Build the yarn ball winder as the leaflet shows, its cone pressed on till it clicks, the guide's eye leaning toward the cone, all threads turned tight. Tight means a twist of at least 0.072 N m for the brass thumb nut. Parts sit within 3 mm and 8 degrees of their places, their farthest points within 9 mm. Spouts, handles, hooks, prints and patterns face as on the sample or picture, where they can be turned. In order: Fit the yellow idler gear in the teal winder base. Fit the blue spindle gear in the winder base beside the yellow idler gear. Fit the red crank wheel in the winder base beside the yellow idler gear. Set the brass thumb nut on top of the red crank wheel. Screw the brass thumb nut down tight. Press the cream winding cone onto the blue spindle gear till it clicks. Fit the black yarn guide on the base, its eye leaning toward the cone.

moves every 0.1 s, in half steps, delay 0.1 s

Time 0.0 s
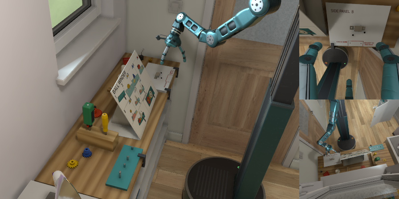C537 R548732665500600502568499573148t500416653i573542653m427542653e600676624

hold
R497498492503498504500t500506500i495497500m505497500
R490494479505496507500t500512500i490494500m510494500
R483488458508490513500t500511500i490494500m510494500
R474482442513486518500t500509500i491495500m509495500
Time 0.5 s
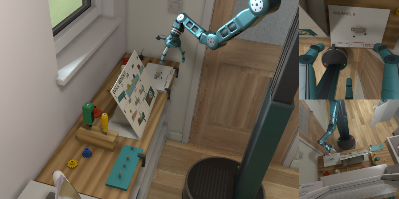C537 R546731662496600505567499575134t500425653i565538653m435538653e601678621

R469478426516484522500t500506500i491495500m509495500
R467474416516484524500t500505500i491495500m509495500
R466472413517482526500t500505500i491495500m509495500
R464470411514482524500t500507500i491495500m509495500
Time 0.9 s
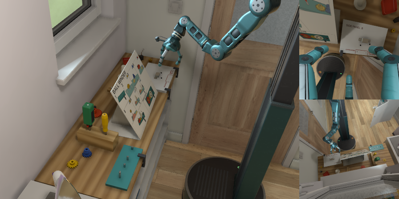C537 R539726646479597515557500582113t500433653i555532653m445532653e605687608

R462468411512482522500t500508500i490495500m509495500
R462468413512482520500t500508500i490494500m510494500
R466470412511484518500t500508500i490494500m510494500
R466470411509484517500t500508500i490494500m510494500
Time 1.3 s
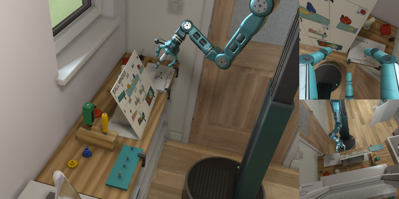C537 R531719627461590521546499589090t500442653i544525653m456525653e610692596

R466470409509484515500t500508500i490494500m510494500
R466470411508484513500t500508500i489494500m511494500
R469470414508486509500t500511500i489494500m511494500
R470472420507488507500t500512500i490494500m510494500
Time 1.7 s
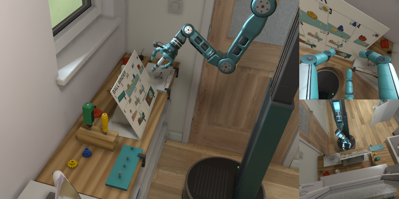C537 R524713610451584522537497593068t500451653i534519653m466520653e612694589

R476478433505490507500t500513500i495497500m505497500
R481484452503494506500t500513499i496498499m504498499
R492490475502498502500t500502499i497498499m503498499
R496496490t500509496i486492494m514492494
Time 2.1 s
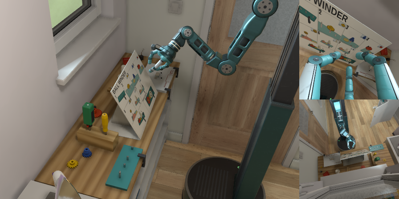C537 R518708594446581522530494595043t500468653i525514653m475514653e611694585

Rt500503500i499500500m501500500
Rt500503501
Rt500501502
R500504500t500504499i495497498m505497498
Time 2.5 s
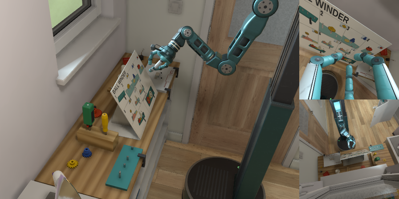C537 R518708594446581522530494595036t500471652i521512652m478512652e610693585

R500512500t500514494i482489491m519489491e500512500
R500524500t500500501i502501501m498501501e500526500
R500536502t500497502e500538500
R500546502i512507505m488507505e504542499
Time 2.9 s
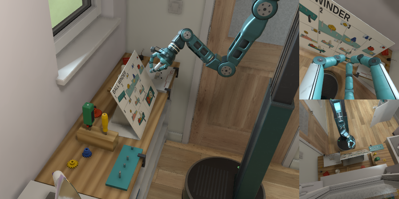C537 R518712594446581522530494595021t500478651i515508649m485508649e610696585

R500552500e506544499
R500546500t500499500e504542499
R500542500e502542500
R500540500e500540500
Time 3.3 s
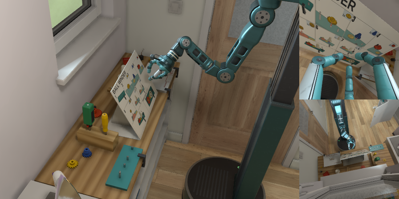C537 R518722594446581522530494595037t500473652i523513652m477513652e611705584

R500538500e500540500
R500538500e500540500
R500540500e500540500
R500538500e500540500
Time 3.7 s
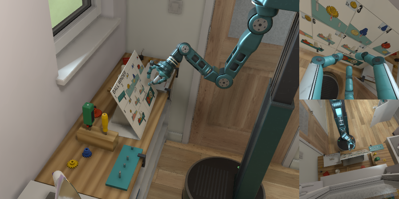C537 R518731594446581522530494595037t500473652i523514653m477513653e611714584

R500538500e500540500
R500538500e500540500
R500540500e500540500
R500540500e500540500
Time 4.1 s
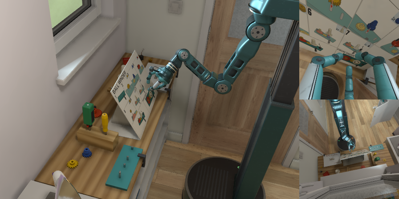C537 R518739594446581522530494595037t500473652i523514653m477513653e611722584

R500540500e500540500
R500538500e500540500
R500532500e498540500
R500522500e494534501
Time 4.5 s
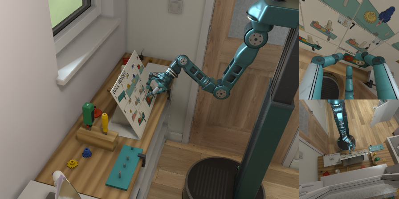C537 R518748594446581522530494595037t500473652i523514653m477513653e611731584

Re496518501
R500502500
hold
hold
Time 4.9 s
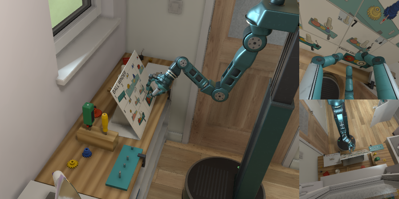C537 R518750594446581522530494595037t500473652i523514653m477513653e610736585

hold
hold
B500500505
B500500515
B500500528
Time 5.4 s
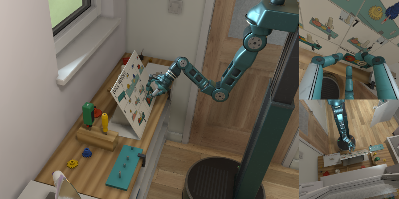C537 R518750593446581522529494595037t500473652i523514653m477513653e610735585

R500500498 B500500539
R499500496500498500500 B500500549
B500500557
B500500565
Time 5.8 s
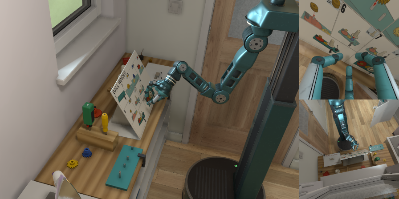C537 R517750576443581514516494598037t500473652i523514653m477513653e609735580

B500500571
B500500575
R500500498 B500500578
B500500579
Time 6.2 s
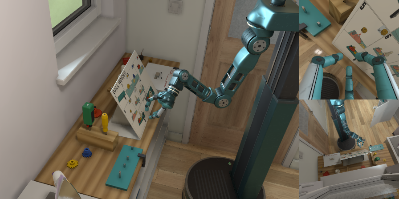C537 R519750547441581502495494600037t500473652i523514653m477513653e609735571

B500500578
B500500575
B500500570
B500500565
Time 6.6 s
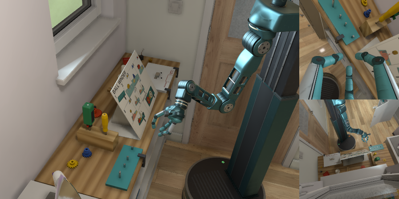C537 R529750516443581488472494596037t500473652i523514653m477513653e610735561

B500500556
R499500502 B500500547
B500500537
B500500526
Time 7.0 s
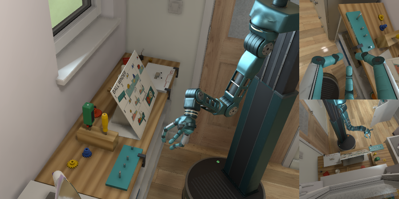C537 R540750498445581479457494590037t500473652i523514653m477513653e613735554

R499500502 B500500514
R498500503 B503500503
B511500493
B524500485
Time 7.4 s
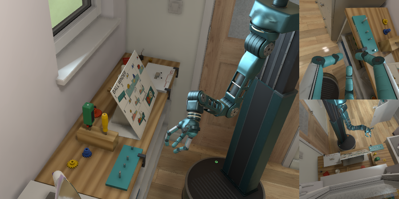C537 R542750494446581477454494589037t500473652i523514653m477513653e614735552

B537499478
B548499472
R492506497 B556498469
R496502500500502500500 B561498467
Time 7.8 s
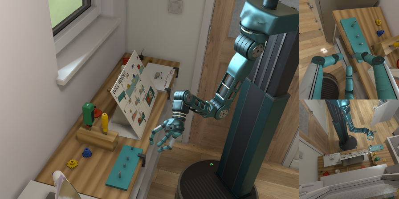C537 R521750494444581481460494591037t500473652i523514653m477513653e600735548

B563498466
B561498467
B555498469
B547499474
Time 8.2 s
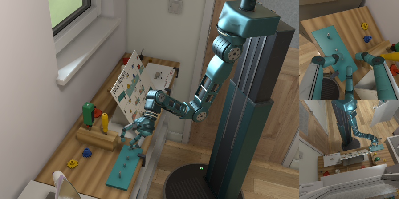C537 R489750496443581488471494595037t500473652i523514653m477513653e574735542

B537499480
B525499486
B512500493
hold
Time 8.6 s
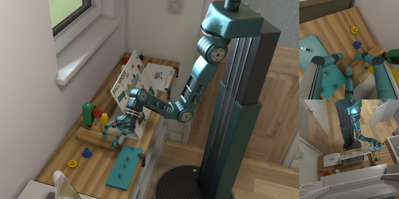C537 R472750499442581491476494597037t500473652i523514653m477513653e557735539

hold
R504498500
hold
hold
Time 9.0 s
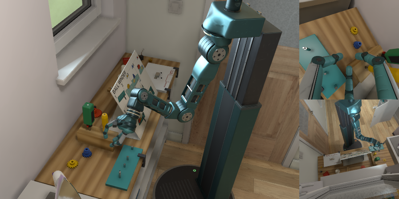C537 R473750499442581491476494597037t500473652i523514653m477513653e556735539

hold
hold
hold
R487504495
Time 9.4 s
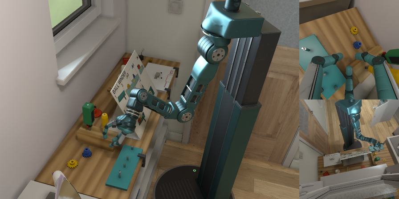C537 R473750499442581491476494597037t500473652i523514653m477513653e556736539

R468512488502502501500
R447520481504504501500
R434526476506504502500
R424532474507506503500
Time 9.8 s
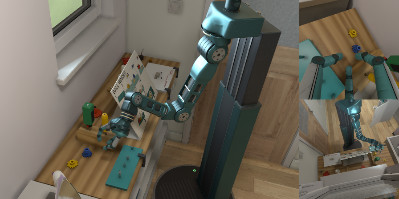C537 R464753496441581493478492597037t500473652i523514653m477513653e552734537

R420536473512508503500
R419536472516512502500
R419536472518514503500
R423536472520514504500
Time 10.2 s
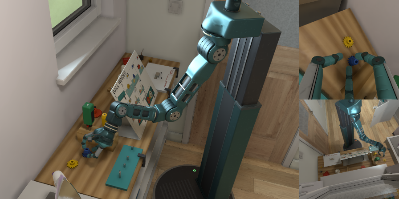C537 R447761491440580506485482597037t500473652i523514653m477513653e540728531

R432532475520514504500
R452522481514510501500
R472512489510506502500
R487504495
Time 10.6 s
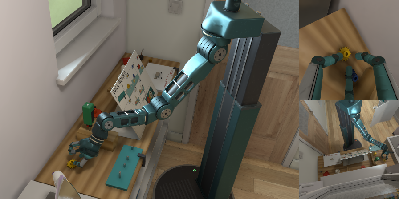C537 R434767487440577521494469595037t500473652i523514653m477513653e527717521

hold
hold
R502502501500502500500
hold
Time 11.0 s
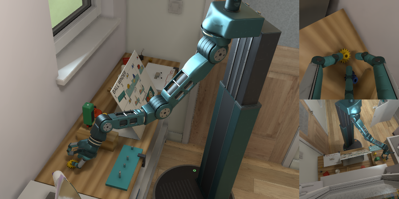C537 R433767486440577523495468595037t500473652i523514653m477513653e526715520

R500500500500500500500
hold
hold
hold
R491508501
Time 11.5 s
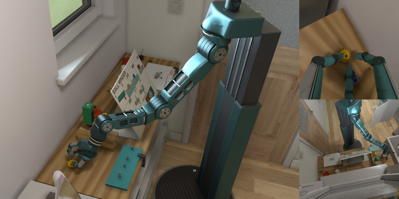C537 R433767486440576523495468595037t500473652i523514653m477513653e526715520

R482518502
R479522505
R481520505
R485516505
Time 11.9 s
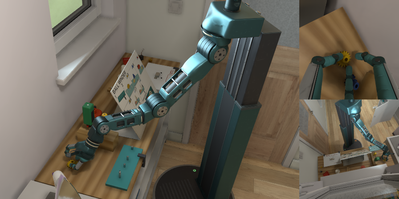C537 R430771487440577523496468595037t500473652i523514653m477513653e523713519

R490512505
hold
hold
hold
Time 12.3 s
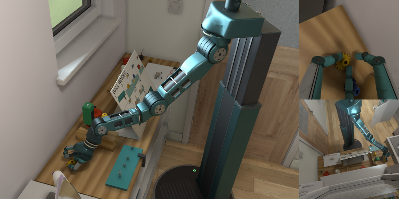C537 R428773488440576523496468595037t500473652i523514653m477513653e520710519

R500500500
Rt500506501m504498501
Rt500507501m506497500
Rt500507501m506496499
Rt500509499m507496498
Rt500510498m507496498
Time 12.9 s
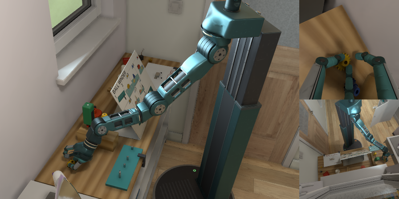C537 R428773488440576523495468595030t500479653i523514653m481511653e520710519

Rt500510498m508496497
Rt500510498
Rt500510497
Rt500511496
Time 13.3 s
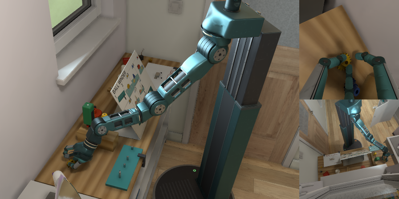C537 R428773488440576523495468595027t500483654i523514653m481511653e520710519

hold
Rm509495496
hold
hold
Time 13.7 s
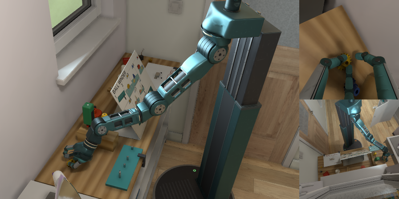C537 R428773488440576523495468595027t500485654i523514653m480511653e520710519

R503484499499500497500
R512468498
R537466498498496499500
R570472497496492499500
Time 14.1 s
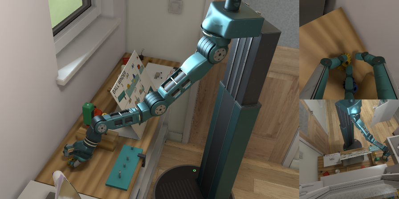C537 R428771488441577523495468595027t500486654i523514653m480512653e521711519

R589476497496490499500
R598480498496492500500
R598482498496494500500
R597482495498494499500
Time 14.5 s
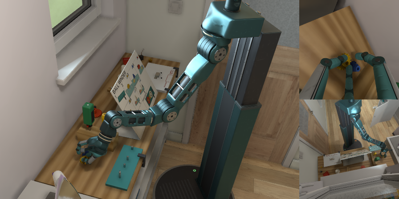C537 R446764487440578516489471595027t500486654i523514653m479512654e537725525

R597482495500494500500
R597482495502496501500
R599482494504498500500
R595482492504498500500
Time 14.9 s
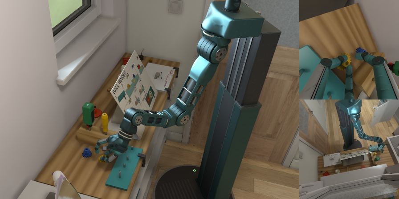C537 R467760486439578513485472595027t500486654i523514653m479512654e552733529

R588490494504500500500
R575500495506500500500
R547516495
R519526497
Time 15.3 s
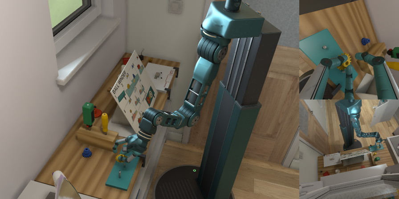C537 R486758485438577515484469594027t500486654i523514653m479512654e563736532

R503520499
hold
hold
hold
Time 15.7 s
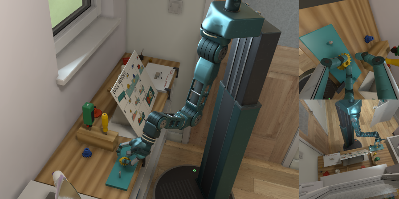C537 R489761484438577516484468593027t500486654i523514653m479512654e565737534

hold
R500500500
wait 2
R499502497504494500500
R500506496510488497500
R498508493514484497500
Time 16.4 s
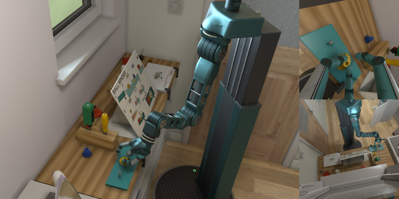C537 R489761484438577516482467593027t500486654i523514653m479512654e565737534

R497510492514482497500
R498514495512486496500
R499516497507492498500
R501518498
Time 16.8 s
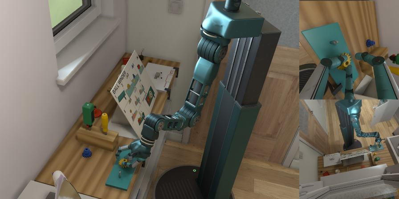C537 R488764483438577516471459586027t500486654i523514653m479512654e563736532

R500520500
R500520500
R500518500
R500512500
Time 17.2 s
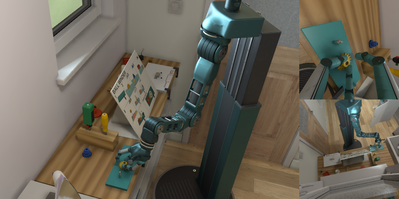C537 R488768482438577516470458586027t500486654i523514653m479512654e564736532

hold
hold
Rt500506497m508495497
R500498500t500502499m503498499
Rt500499500m499500500
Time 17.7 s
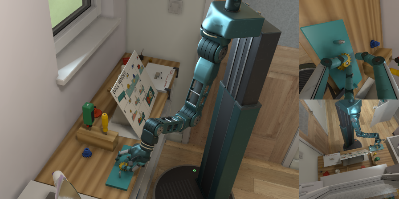C537 R488769482438577516470458586027t500486654i523514653m479512654e564736532

R500494500t500499500i501501500m499501500
R500484500t500498500i502501500m499501500
R497470503t500498500i503502500m498501500
R484462518496508499500t500493499i506503500m496502499
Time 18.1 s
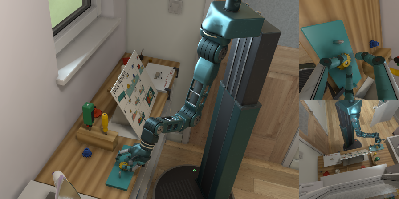C537 R488768482438577516470458586030t500484654i524514653m477513654e564736532

R470462533493518497500t500485499i510505500m492504499
R446476534490526498500i508504500m494503499
R424494530489530500500i504502500m498501499
R411504525491532501500i499500500m502499500
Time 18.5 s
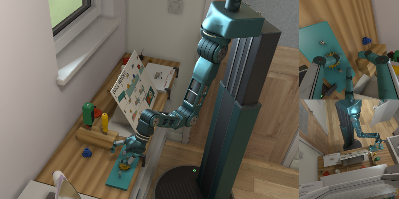C537 R482761488441578519480462590049t500471653i532519653m471517653e559735531

R408506522493534502500i497498500m502499500
R409506522493534502500i496498500
R416506527495534502500i496498500
R426506529499530504500i496498500
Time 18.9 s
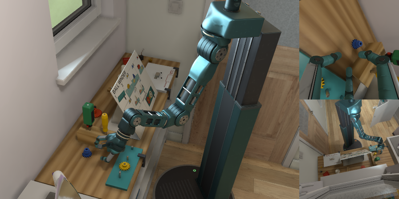C537 R465762493446579527500467595050t500469653i531518653m473516653e547730527

R436506526499528502500
R455506521499520502500
R471504514501514503500
hold
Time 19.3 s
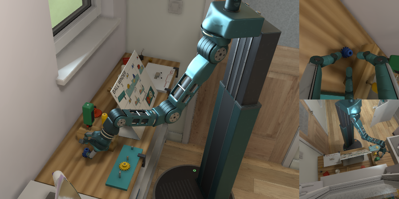C537 R449763499453579538523469592047t500468653i527516653m473516653e537725524

R496498500
hold
hold
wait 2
R502500501
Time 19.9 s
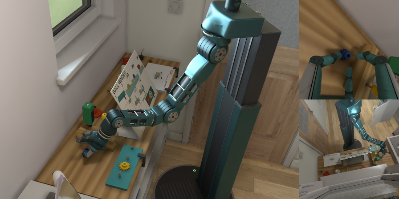C537 R447763500453579540526469591046t500468653i527516653m473516653e536724524

hold
hold
hold
R491512507
R484526513
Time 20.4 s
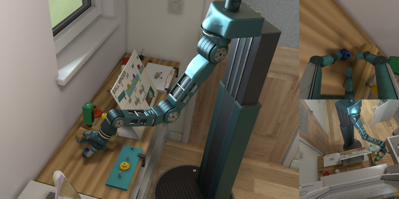C537 R447763500453579540526469591046t500468653i527516653m473516653e536724524

R480534518
R480534518
R483528515
R490518509
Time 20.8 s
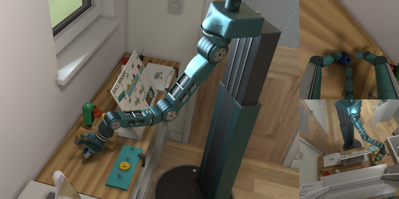C537 R443770504453579540526469591046t500468653i527516653m473516653e534723525

R496508505
hold
hold
R500500500500502500500t500508500m505497500
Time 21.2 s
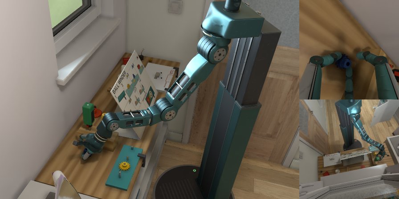C537 R442772505453579540526469591046t500468653i527516653m473516653e533723526

Rt500507501
R500500500t500507501m505497500
Rt500508500m506497500
Rt500508499m506496499
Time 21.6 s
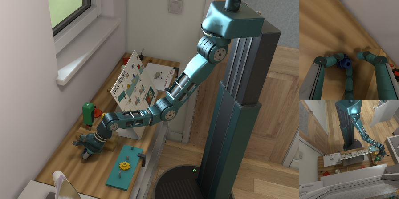C537 R442772505454579540526469591038t500475654i527516653m477513653e533723525

Rt500508500m507496499
Rt500508500m508496498
Rt500509499
Rt500511497
